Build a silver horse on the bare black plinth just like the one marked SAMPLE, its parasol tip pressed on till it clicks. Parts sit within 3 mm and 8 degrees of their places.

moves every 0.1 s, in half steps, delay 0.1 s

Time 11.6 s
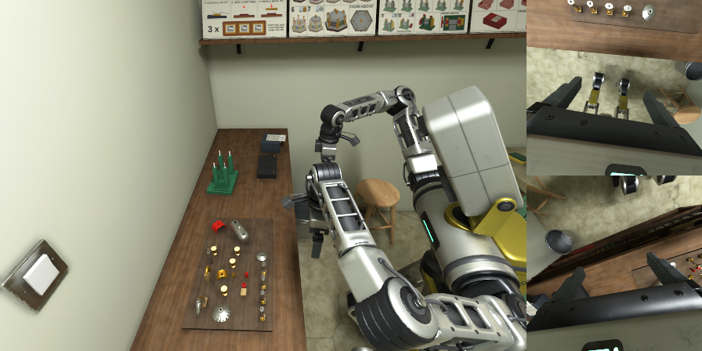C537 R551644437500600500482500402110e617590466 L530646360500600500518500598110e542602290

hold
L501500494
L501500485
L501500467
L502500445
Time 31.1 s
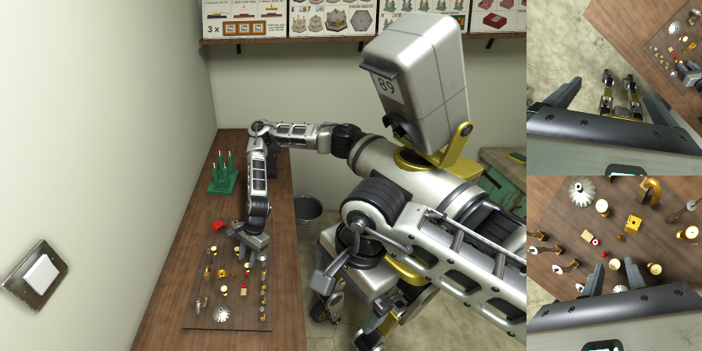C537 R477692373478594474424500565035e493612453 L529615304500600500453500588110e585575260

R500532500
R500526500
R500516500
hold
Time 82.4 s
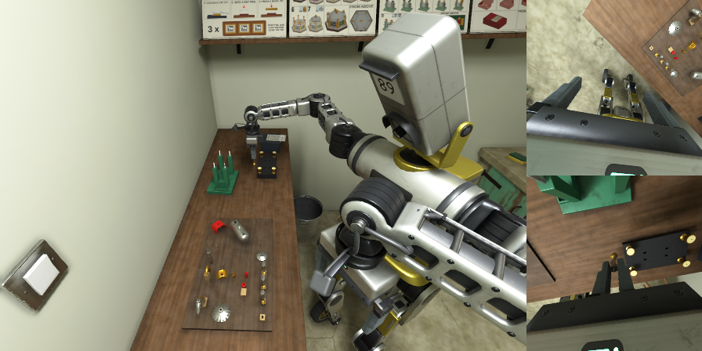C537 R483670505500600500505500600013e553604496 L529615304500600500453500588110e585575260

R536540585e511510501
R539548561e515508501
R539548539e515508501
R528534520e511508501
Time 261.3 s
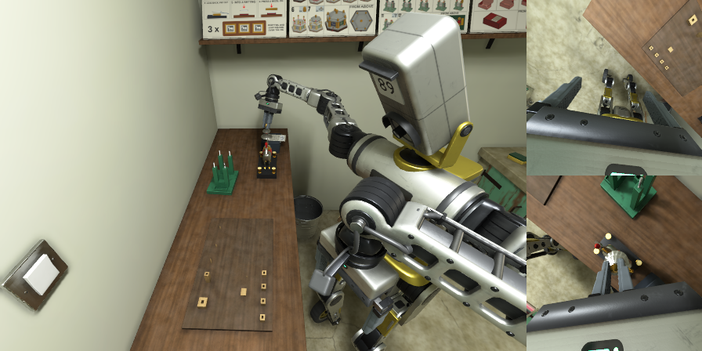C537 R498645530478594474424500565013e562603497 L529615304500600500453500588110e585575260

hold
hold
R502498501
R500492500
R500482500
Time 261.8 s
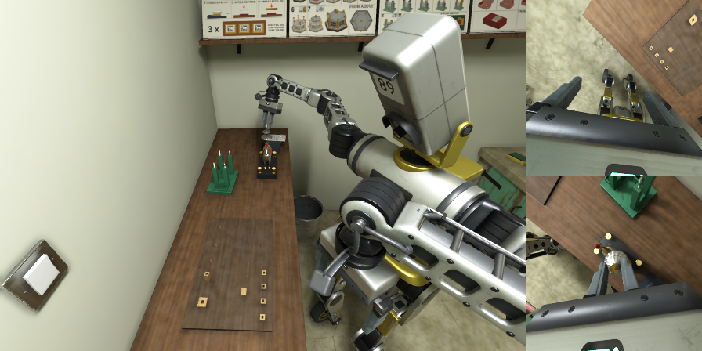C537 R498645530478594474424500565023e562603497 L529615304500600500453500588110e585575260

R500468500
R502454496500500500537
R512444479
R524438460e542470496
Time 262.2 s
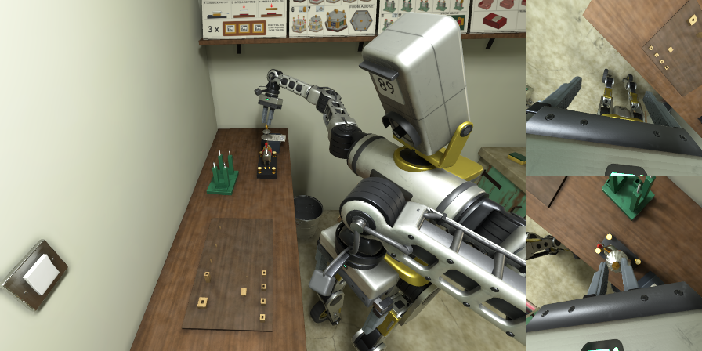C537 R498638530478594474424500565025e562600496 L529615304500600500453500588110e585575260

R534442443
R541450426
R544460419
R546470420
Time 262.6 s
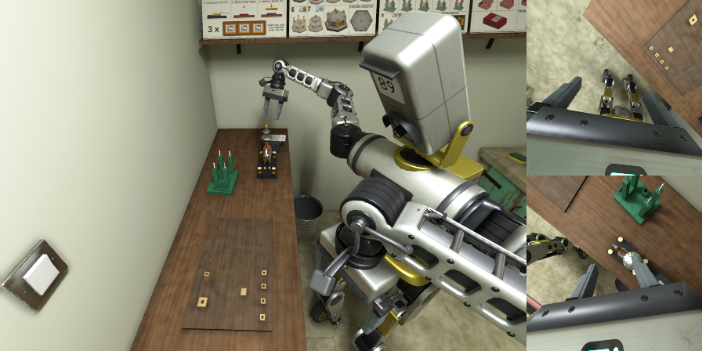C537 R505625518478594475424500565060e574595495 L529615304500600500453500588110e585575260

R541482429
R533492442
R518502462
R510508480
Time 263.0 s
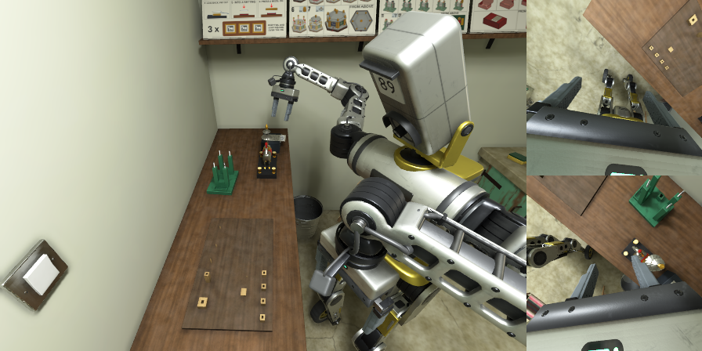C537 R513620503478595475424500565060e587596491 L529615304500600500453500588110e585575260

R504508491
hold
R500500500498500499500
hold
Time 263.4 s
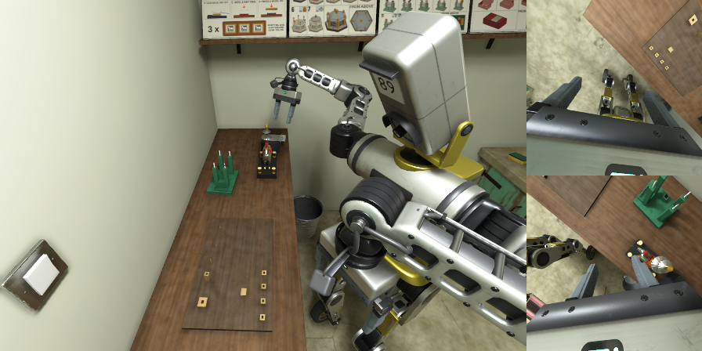C537 R515622500478594475424500565060e589597490 L529615304500600500453500588110e585575260

hold
hold
hold
hold
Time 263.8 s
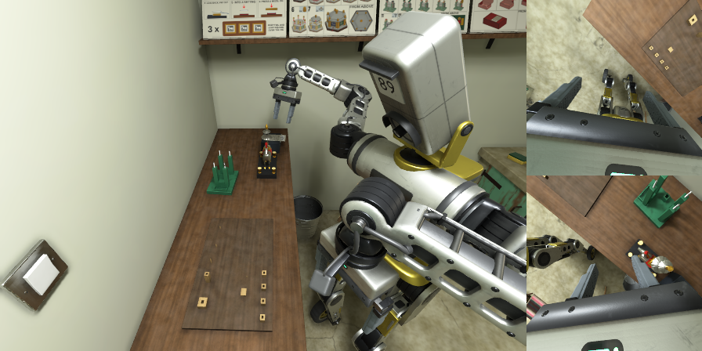C537 R515622500479594474424501565060e589597490 L529615304500600500453500588110e585575260

hold
hold
hold
hold
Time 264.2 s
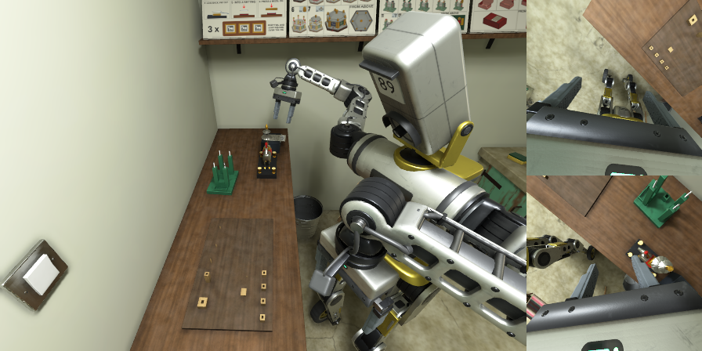C537 R515622500479594474424501565060e589597490 L529615304500600500453500588110e585575260

done
